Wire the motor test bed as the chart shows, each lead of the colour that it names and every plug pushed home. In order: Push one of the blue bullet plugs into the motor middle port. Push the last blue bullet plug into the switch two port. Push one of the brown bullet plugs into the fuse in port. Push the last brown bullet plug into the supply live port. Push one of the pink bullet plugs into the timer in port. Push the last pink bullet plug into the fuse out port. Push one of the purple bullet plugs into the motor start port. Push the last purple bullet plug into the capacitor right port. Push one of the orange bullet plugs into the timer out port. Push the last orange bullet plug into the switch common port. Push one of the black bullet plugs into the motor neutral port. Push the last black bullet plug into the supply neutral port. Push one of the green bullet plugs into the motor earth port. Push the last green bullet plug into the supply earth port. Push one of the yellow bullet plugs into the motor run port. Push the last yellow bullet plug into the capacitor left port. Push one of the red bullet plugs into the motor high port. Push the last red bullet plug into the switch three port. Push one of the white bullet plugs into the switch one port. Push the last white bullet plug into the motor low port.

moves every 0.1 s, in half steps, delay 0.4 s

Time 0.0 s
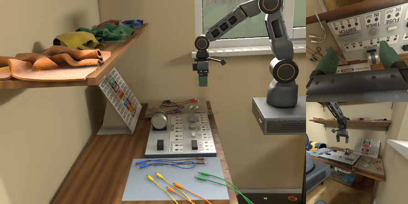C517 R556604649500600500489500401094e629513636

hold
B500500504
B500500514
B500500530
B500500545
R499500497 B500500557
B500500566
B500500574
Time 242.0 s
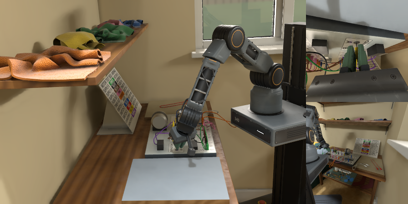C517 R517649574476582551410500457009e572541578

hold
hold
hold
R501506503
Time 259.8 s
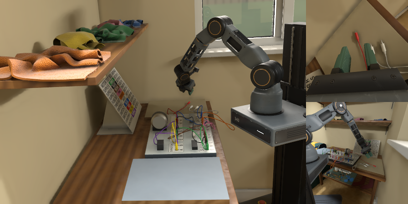C517 R545635727523572566581524446033e578538653

R503548530509490478500
R501546516504494487500
R501536503
R499520497
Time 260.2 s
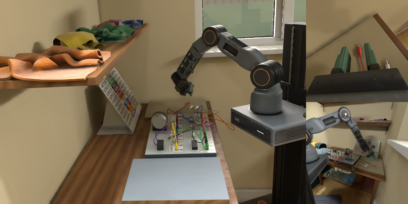C517 R547641738533559573589506455033e573549659

hold
hold
hold
R502510501499502502483
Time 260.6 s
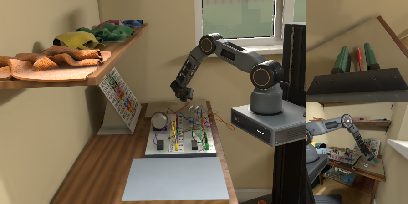C517 R547649741535554576591499458033e570559663

R502518501501504503500
R502522501502504501500
R501520498
R500516500
R500512500
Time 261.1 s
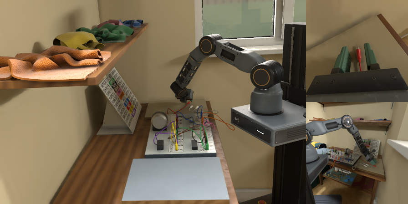C517 R547651741535555576591500458033e569560664

hold
hold
R500502500498500499483
hold
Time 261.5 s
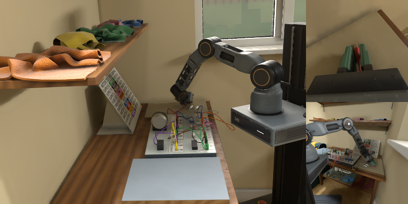C517 R547655741536554576590501456016e568563664

hold
hold
hold
hold
hold
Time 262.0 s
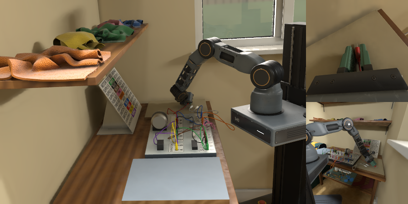C517 R547655741536555575590500456016e568564665

hold
R500482500
R501460498497500501500
R501438489486500502500
R501434476474500503500
R502442465464498505500
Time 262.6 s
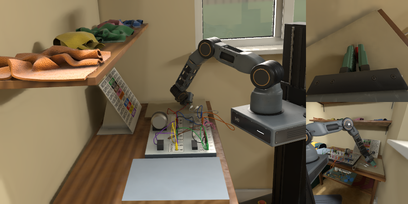C517 R547655741537555575590500456009e568564665

R502458459462498506500
R504470455459498506500
R505476453459496506500
R506476452459496506500
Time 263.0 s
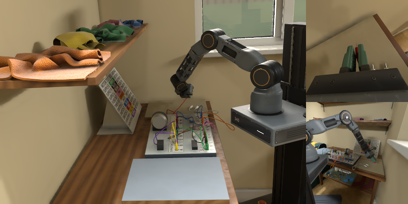C517 R547643737535564568590496457009e572553662

R508478453461496507500
R509480451460496509500
R511480450459494511500
R510480447459494511500
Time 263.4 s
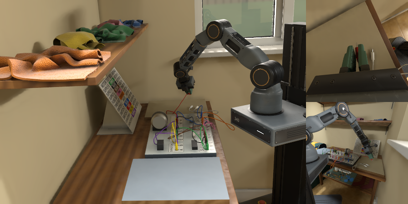C517 R548636728530582548592489462009e578542658

R511482445459494511500
R512484444459494511500
R512486444461492512500
R513488442461492512500
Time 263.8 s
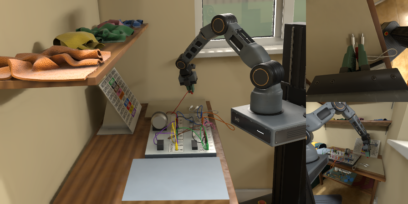C517 R550632718522594524594486469009e583535655

R512490439461492512500
R512492435460494514500
R512496435462494514500
R513500433462494514500
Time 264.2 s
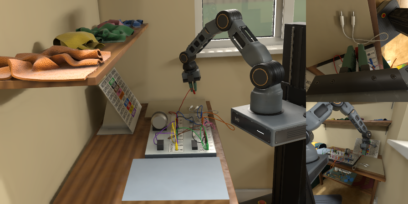C517 R552629706514599499597486478009e588531654

R511506432462492514500
R511516432461494516500
R511530436463494515500
R509554455474496512500
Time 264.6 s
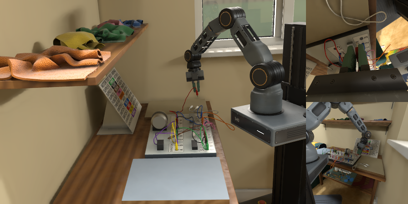C517 R555627693504596472599491486009e592528653

R504570478486498506500
R501564494
R500542500
R500520500
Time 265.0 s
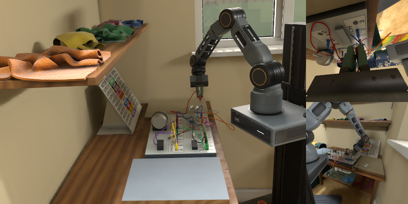C517 R557632680496586449600499492009e593529655

hold
hold
R500500500
R500502500
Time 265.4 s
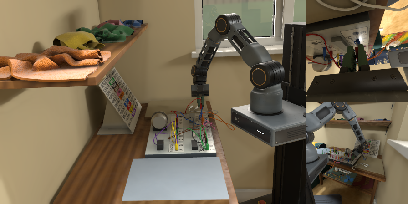C517 R557643678495584445600501492009e589536661

R501510503499498502500
R502518505
R502522505
R501520503502500501500
R500520500
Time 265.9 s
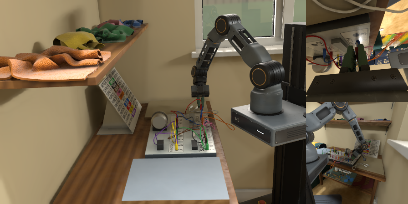C517 R557644678495584446600501492009e589537662

R501522498
R500524500
R500526500
R500522500
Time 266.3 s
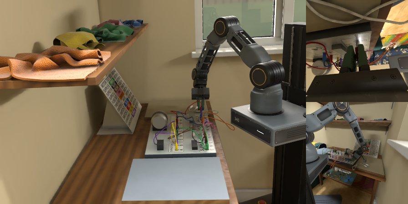C517 R557648679495584446600502493009e588539664

hold
hold
R500504500
R500500500503500499510
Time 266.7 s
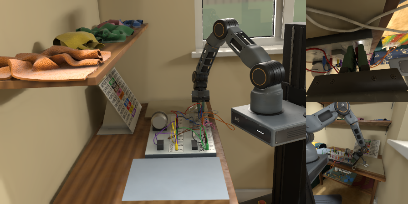C517 R557652679494583445600502493009e587542665

R500500500503500499508
hold
hold
R501496503
R502482510
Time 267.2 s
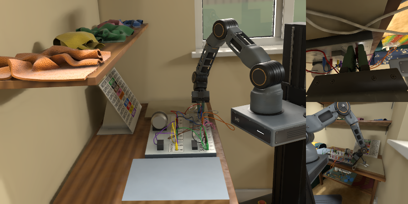C517 R557652679494583445600502493009e587542666

R502464523
R501444543508502497500
R498432559520506492500
R495438560529506487500
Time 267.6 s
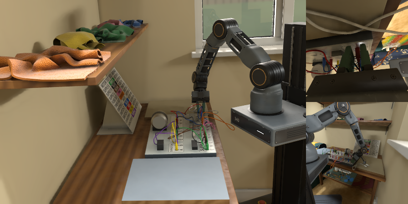C517 R557652679495584446600502493017e587542665

R490454556533508487500
R487466549536508486500
R489472546536508486500
R489480541538508486500
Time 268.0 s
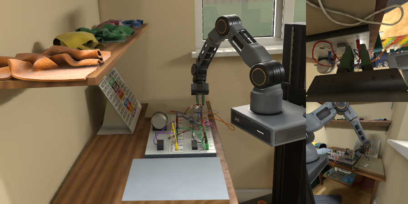C517 R558642688496587452600500491017e591537663

R488488539538508487516
R488492534538508487500
R489496532536508486500
R489500530538506487500
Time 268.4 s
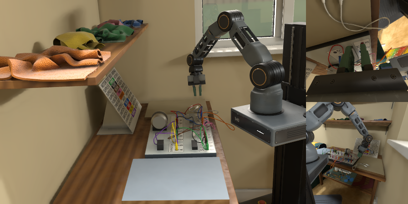C517 R556633698503597474599493484017e591532657

R489502530538506487500
R489504528537506489500
R489504528537508489500
R491504527538508490500
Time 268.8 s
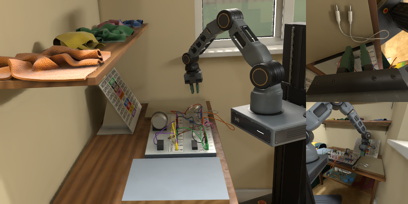C517 R553631706512599500596488476017e589530654

R491504527538506490500
R492508525538506490500
R493510523538506490500
R494512521540506491500
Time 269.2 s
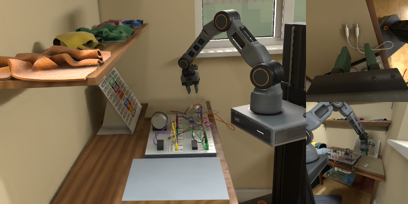C517 R551632712521595525594487468033e585531652

R493514519539504493500
R493522514539504493500
R496532509539504493500
R497550501534502494500
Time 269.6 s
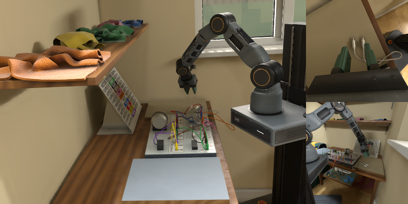C517 R549633717529583548591490460033e580535651

R498560495525500495500
R500554496515500496500
R501538498
R501520498
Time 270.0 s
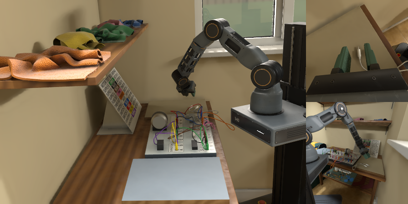C517 R548638720536564568590497456033e573542652

hold
R500502500
hold
R500502500500500500483
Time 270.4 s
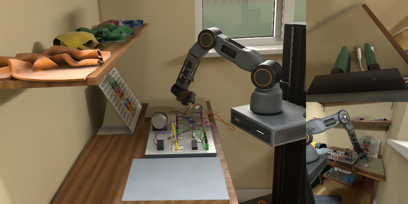C517 R548649720538554575589500455033e567551654

R501504503
R502508505500498500500
R503512508
R504512506
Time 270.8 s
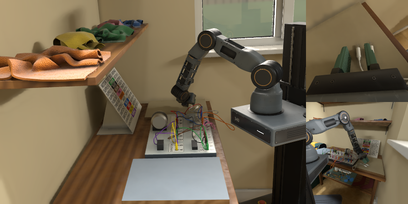C517 R548650720537554575589500455033e566552654

R503514504
R502516501
R500516500
R500512500
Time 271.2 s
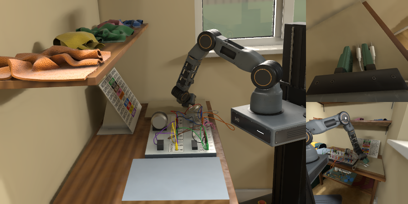C517 R548651721537554575590500456019e566553655

R500508500
hold
R500504500498500499500
R500504500498500499483
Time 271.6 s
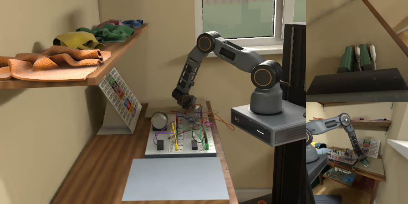C517 R549654721537554575590500456016e566556656

hold
hold
hold
hold
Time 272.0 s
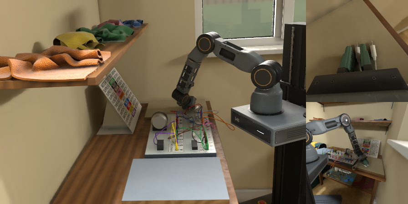C517 R548655721537554575590500456016e565556656

hold
hold
hold
R502482501
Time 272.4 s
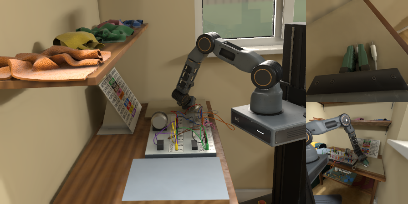C517 R548655721537554575590500456010e565556656

R503458504496502503500
R505430507495502515500
R509418504492502525500
R513426495489500532500
R515448483487500536500
R514468471486500538500
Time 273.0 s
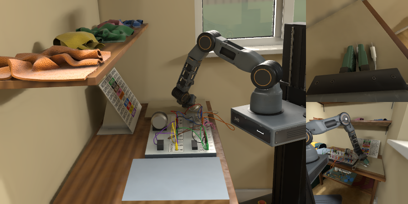C517 R549651722537555575590500456009e567553656

R514476462486502538500
R512482457484502537500
R511484454484500537500
R511486452484500537500
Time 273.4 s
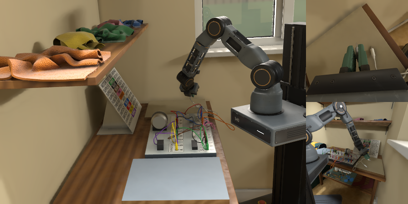C517 R551637721523567570588517455009e578536651

R511484450482502536500
R510484449480502535500
R510484449479502534500
R508484448477502533500
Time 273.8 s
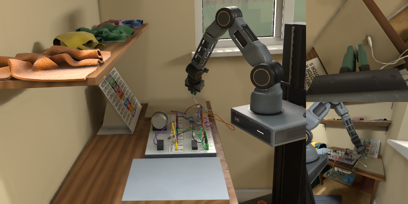C517 R554632712504578563580535452009e588526646

R508482448476502531500
R505482449475504528500
R506482447473504527500
R505484445471504523500
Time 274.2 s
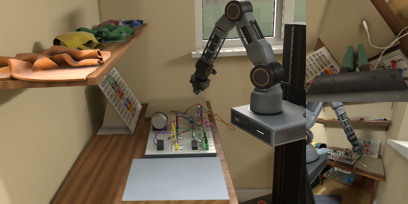C517 R555629701483583552569548446009e598519639

R504488442468504520500
R504494442463504515500
R503498444462504514500
R503504444461504512500
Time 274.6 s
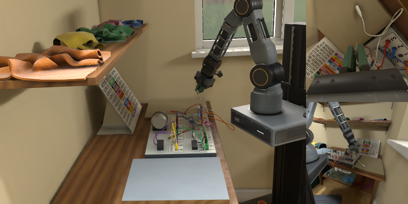C517 R557625691466586538557551436009e606515633

R501506445460504509500
R500512446460504505500
R501518449461502503500
R502528450461502503500
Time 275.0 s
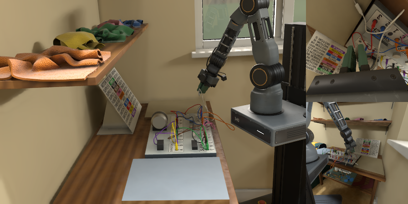C517 R557623678455588518549541423009e611513628

R502538450461504503500
R503556463469502500500
R501572480482500500500
R501566494492500498500
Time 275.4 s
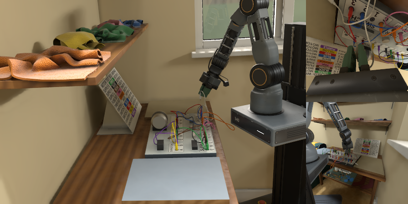C517 R558626667451587494545519413009e610513630

R501548498
R502524501
hold
hold
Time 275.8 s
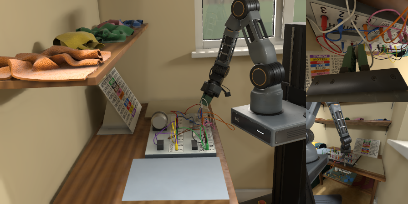C517 R558637660450583476544500410009e602519642

hold
hold
hold
hold
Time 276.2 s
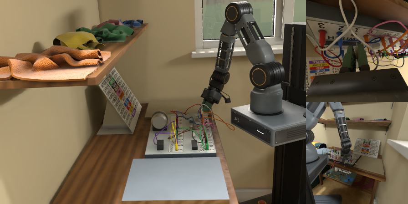C517 R558644660451583475543499410009e599523648

hold
R499512502502500501500
R497524505505500503500
R497526505
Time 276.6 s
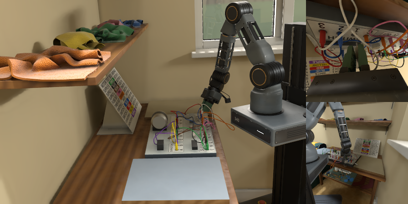C517 R558644660451584476543499410009e599522648

R501520503
R502516501
R500514500
R500508500
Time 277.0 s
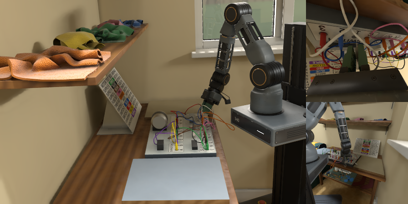C517 R558646660450584477543501410009e597524650

R500504500
hold
hold
R500508500
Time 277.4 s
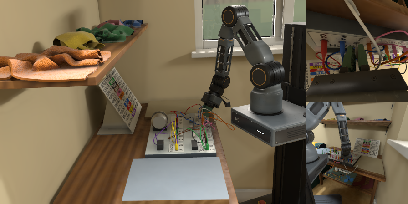C517 R558650660450583477543502410009e595527653

R500516500
R500520500
R500520500
R500518500
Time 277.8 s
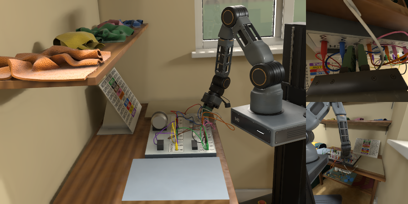C517 R558650660450583477543502410009e595527653

hold
hold
R500504500
R500500500502500496510
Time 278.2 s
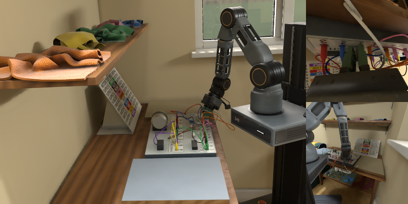C517 R558652660449583477543502410009e594529655

R500500500501500498508
hold
hold
hold
